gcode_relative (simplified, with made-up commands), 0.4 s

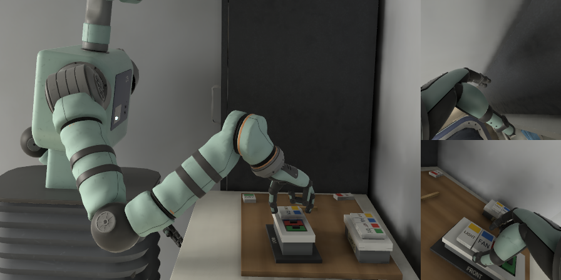R 500 -302 938, -1 31 -95, 100 8 1, 35, tips 13 7 104, 13 72 105, 5 36 58. L 200 216 673, 63 -58 -51, -28 -79 54, 81, tips 13 10 103, 18 -89 104, 3 -89 105. Base. Camera 417 -1433 1301, -7 98 -20, 100 7 0

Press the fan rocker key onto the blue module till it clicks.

T1 G91 G1 X0.1 Y-0.1 Z3.3 A0.0 B0.0 C0.0 S33.9
T1 M100 (thumb) 0.0 2.0 0.0
T1 M100 (index) 0.0 -1.6 0.0
T1 M100 (middle) 0.0 0.8 2.5
